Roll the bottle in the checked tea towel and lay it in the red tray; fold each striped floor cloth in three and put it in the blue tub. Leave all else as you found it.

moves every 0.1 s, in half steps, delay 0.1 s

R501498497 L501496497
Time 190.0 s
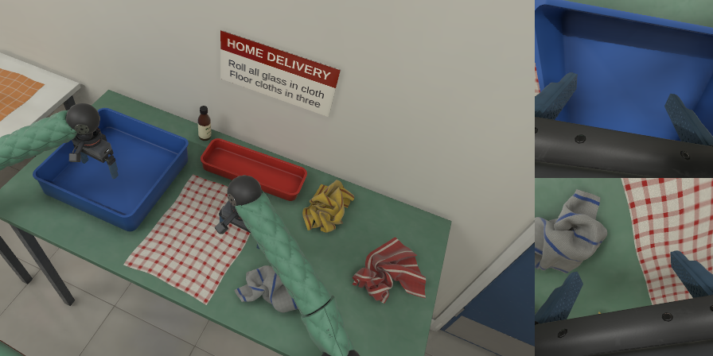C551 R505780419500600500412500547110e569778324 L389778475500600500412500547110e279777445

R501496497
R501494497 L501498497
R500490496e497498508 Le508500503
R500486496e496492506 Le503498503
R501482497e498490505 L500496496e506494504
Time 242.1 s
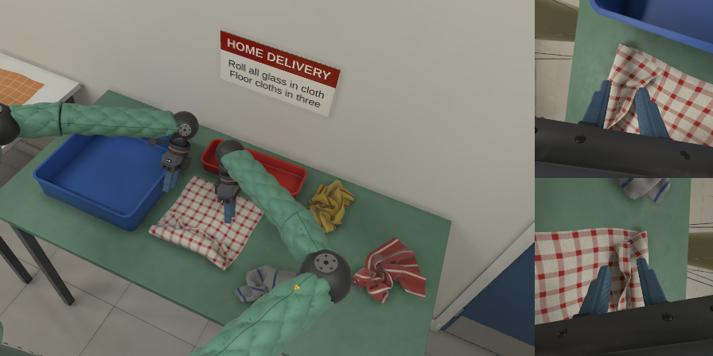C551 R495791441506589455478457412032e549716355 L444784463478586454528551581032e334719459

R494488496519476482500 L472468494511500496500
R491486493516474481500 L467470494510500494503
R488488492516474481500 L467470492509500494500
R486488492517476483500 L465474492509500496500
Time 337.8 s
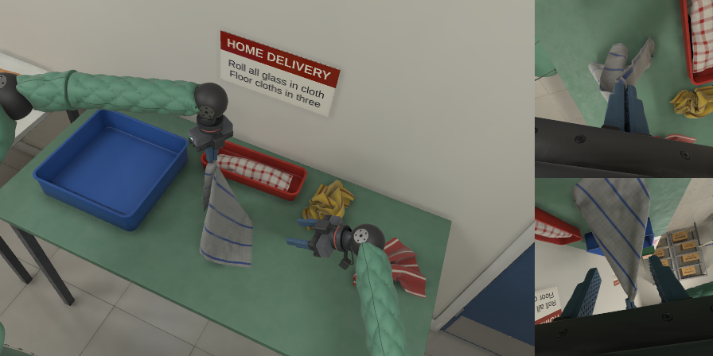C551 R540759413423550540453499412061e580740264 L481733453500600501579499562003e353690455

L488422481500472500500
L488420481500472500500
L488422481500472500500
L487426484500474500500
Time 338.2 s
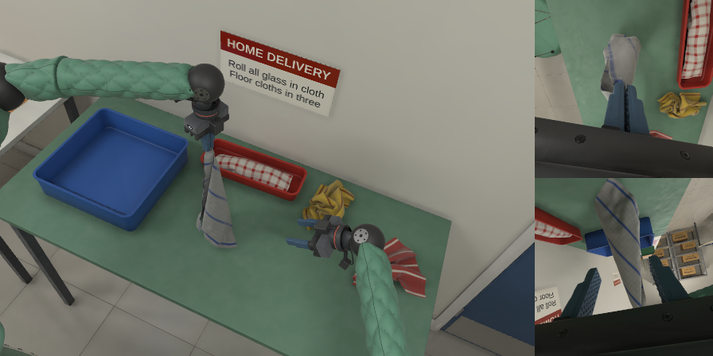C551 R540759413423550540453499412061e580740264 L479717449500600500564500577003e352681453

L488430485500476500500e515466488
L490444487500480500500e513472489
L491454488500484500500e516480492
L493468494500490500500e516492496
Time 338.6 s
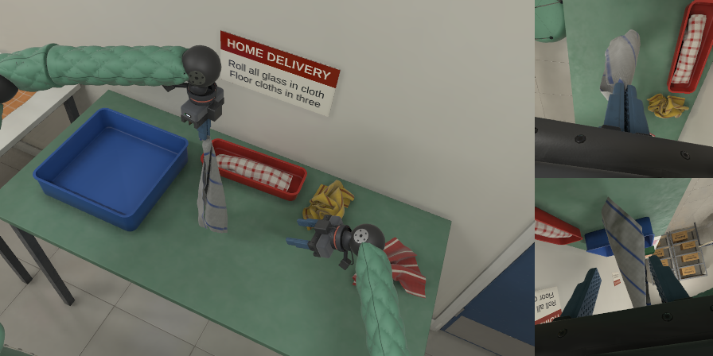C551 R540759412423550540453499412061e580740264 L477704446500600500550500587003e352673450

L495480498499494498500e514498499
L495490498
hold
hold
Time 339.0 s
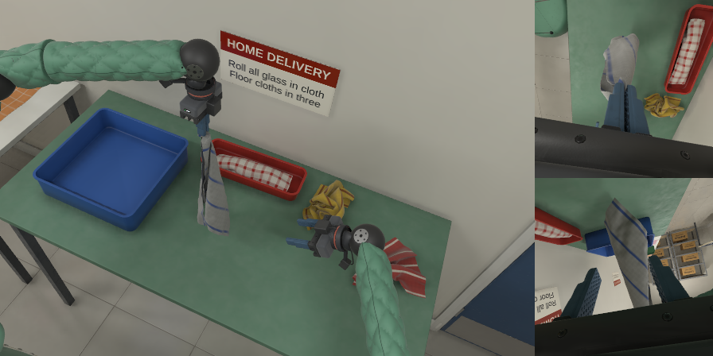C551 R540759413423550540453499412061e580740264 L477700446501600500547500588003e351670450

R497496499
hold
hold
hold
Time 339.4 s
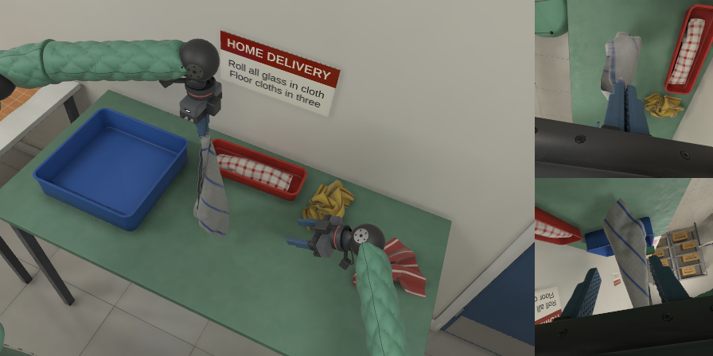C551 R540759413423550540453499412061e580740264 L477700446501600500547500588003e351670450

hold
hold
hold
hold
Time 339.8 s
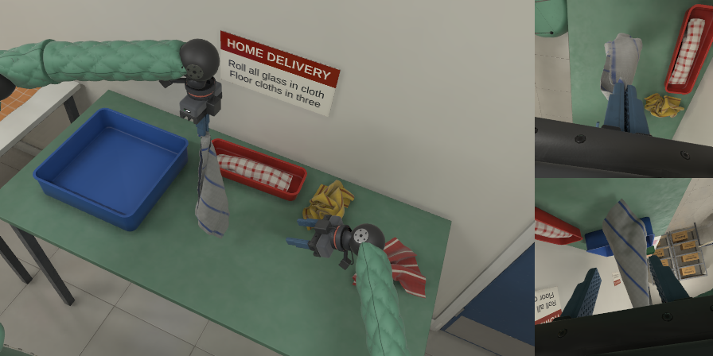C551 R540759413423550540453499412061e580740264 L477700446501600500547500588003e351670450

hold
hold
hold
hold
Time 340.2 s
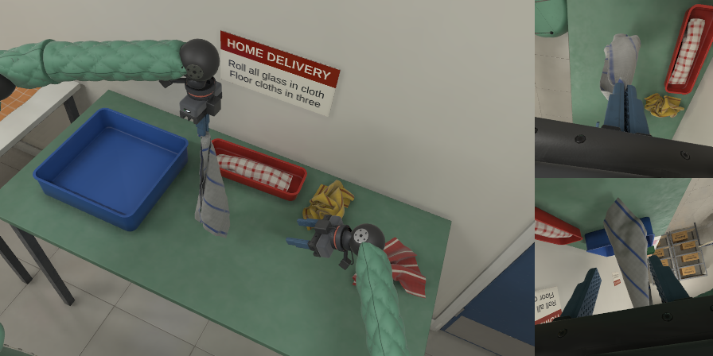C551 R540759413423550540453499412061e580740264 L477700446501600500547500588003e351670450

hold
hold
hold
hold
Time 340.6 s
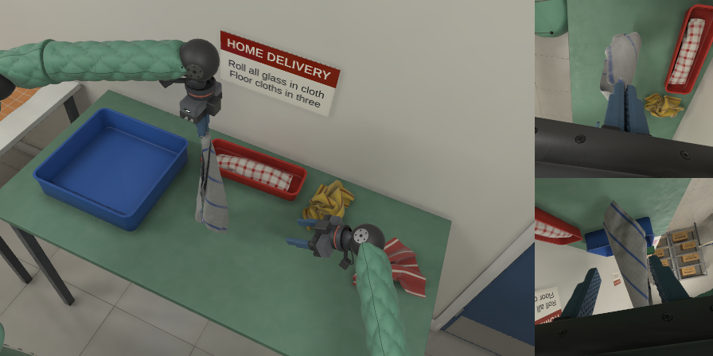C551 R540759413423550540453499412061e580740264 L477700446501600500547500588003e351670450

hold
hold
hold
hold
